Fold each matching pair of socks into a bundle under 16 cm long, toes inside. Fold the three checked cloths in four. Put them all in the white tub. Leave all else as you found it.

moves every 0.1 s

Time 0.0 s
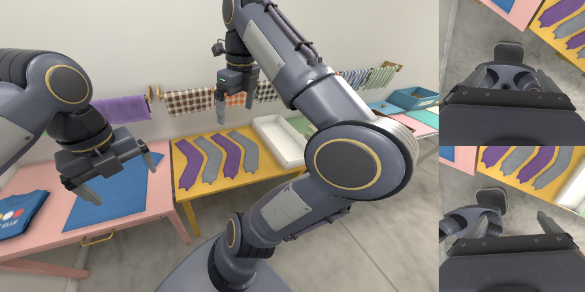C545 R514564347500600500573500568110e546538284 L449579298500600500573500568110e433538223 E457544

R500499499 L500499499
B501497497
B505488488
L501500499 B509476475
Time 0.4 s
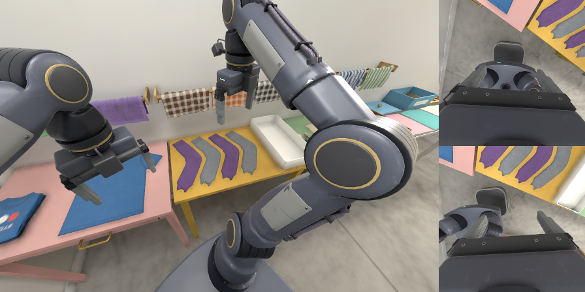C544 R515563348500600500573500568110e546538285 L449579298500600500573500568110e434538222 E457544

R502501502 B513464463
B516455453
B519448445
B521441438
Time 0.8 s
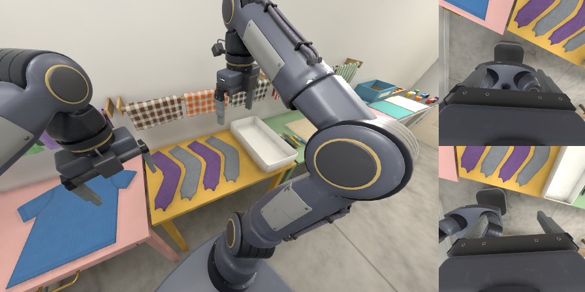C544 R514564347500600500573500568110e545538283 L449579298500600500573500568110e433538219 E457544

B522437435
B521437434
B521439436
B520443440
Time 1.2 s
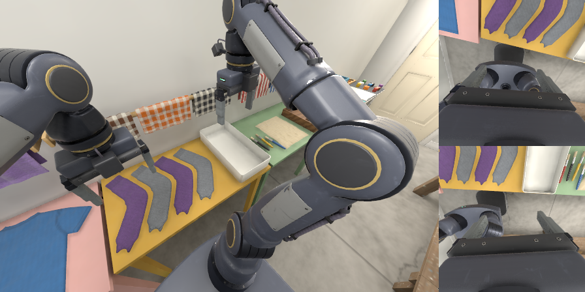C545 R514564347500600500573500568110e544538282 L449579297500600500573500568110e432538218 E457544

B518450448
B514460458
B511470469
B507482480
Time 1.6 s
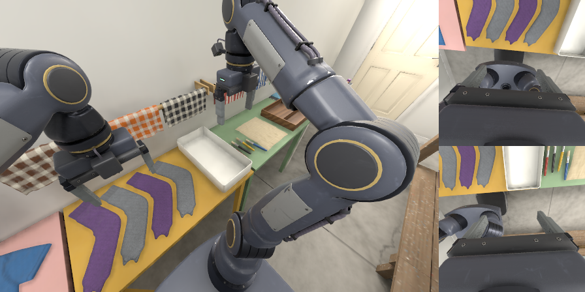C545 R514564347500600500573500568110e545538283 L449579297500600500573500568110e432537220 E457544

hold
hold
hold
hold
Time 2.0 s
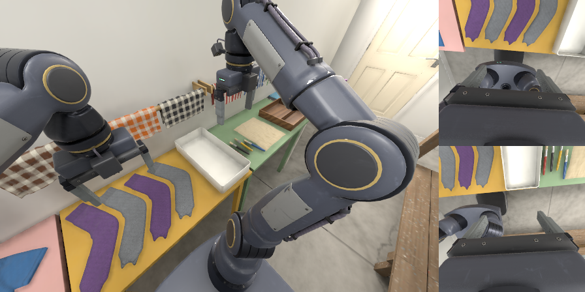C544 R514564347500600500573500568110e547538284 L449579297500600500573500568110e433538223 E457544

hold
hold
hold
hold
E512501
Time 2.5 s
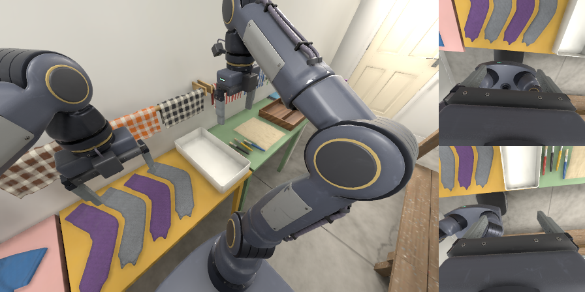C545 R515564347500600500573500568110e547538284 L449579298500600500573500568110e433538223 E457544

E539504
E573508
E604511
E619513
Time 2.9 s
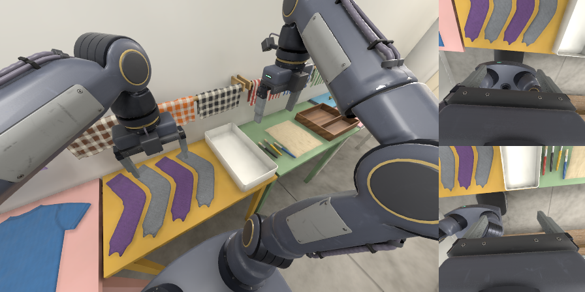C546 R548563339500600500590500543110e560538269 L471579311500600500590500543110e434537244 E475546

E615512
E592510
E557506
hold
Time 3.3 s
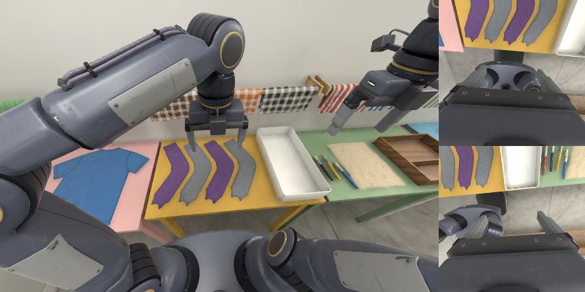C549 R584563315500600500600500508110e569537246 L502578317500600500600500508110e443536269 E496549

hold
hold
hold
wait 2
R497503502501500500500 L499503500
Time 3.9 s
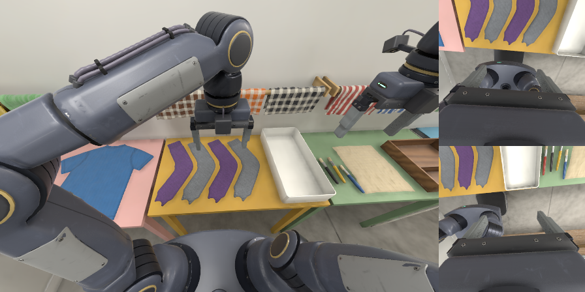C549 R586563314500600500600500506110e570537245 L504578317500600500600500506110e443536270 E497549

R495508507502499500495 L498506500500501500495
R491516513504498501500 L497511501500502500500
R487522518506497502491 L497516502500503500491
R483527522507496502500 L497521503500504500500
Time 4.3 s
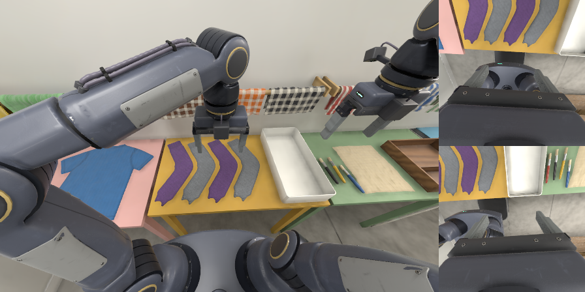C549 R582569319498600505600501508105e570537244 L503583318500600500600500503101e443536270 E497549

R482530525507496501492 L496523503500504500496
R481531527508496501500 L496523503500504500500
R480530526508496502496 L496523504501504500496
R480529525508496502500 L497523503501504500500
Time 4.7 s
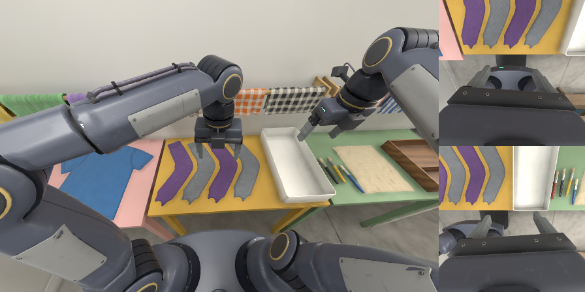C549 R574584331495599516599502515093e571537244 L502594320500600500600500497093e441537270 E497549

R479530526508496502495 L497524503500504499495
R479530526508496502500 L497524503500504499500
R479529525508496502496 L497524503500504500496
R479529525509496502500 L497524502500504500500
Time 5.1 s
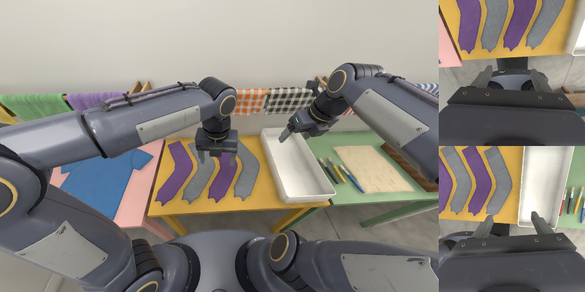C549 R565596342491596526598503521084e574537248 L501604322500600500600500491084e441537271 E497549

R479529525509496502496 L497524503500504500496
R478529525508496502500 L497524503500504500500
R477528525508496502496 L498523503501504500495
R477528525508496502500 L498523502501504500500
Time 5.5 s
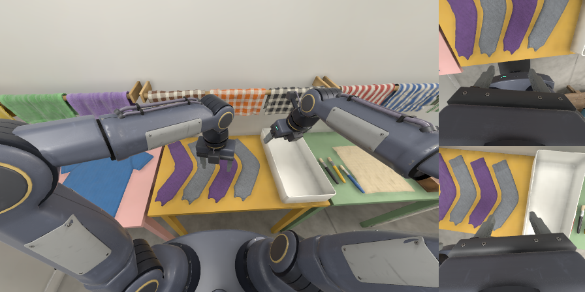C549 R556609353487592537596503527076e579538256 L500614323500600500599500485075e441537273 E497549

R478527524508496502495 L498523502500504500496
R478527523508496502500 L498524502500504500500
R477527524508496502496 L498524502500504500496
R476527523508496501500 L498524502500504500500
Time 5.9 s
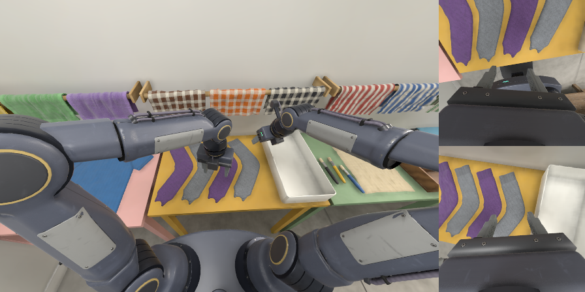C549 R546621364482587546594502533067e584541268 L499625324500600500598500479067e443538277 E497549

R476527524508496501496 L499524503500504500496
R476527523508496502500 L499524502500504500500
R476526523508497502497e503513537 L499524502501504500496
R476526522508497502500 L499524502501504500500
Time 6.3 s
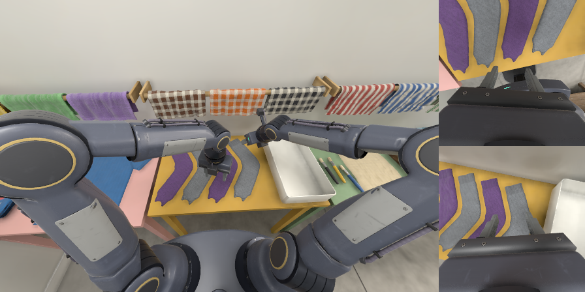C549 R536632374477581554593501538060e587546283 L499635326499600500596501473059e445539281 E497549

R476527522507496502500 L499524502500503499500
R475527522505496501500 L499524502500503499500
R475526522503497501496 L499525501500503500497
R474525521502498501500 L499524501500503500500
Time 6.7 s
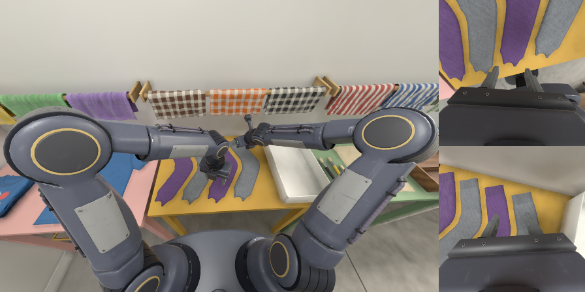C549 R527643382473577557591500543056e581551299 L499645327500600500595500469056e449541286 E497549

R474526520503498501500 L500524502500503500500
R473525521503498501500 L499524502500503500500
R473525521503498501496e470516531 L499525501500503500496
R474525521503498501500e480522531 L500525501501503500500
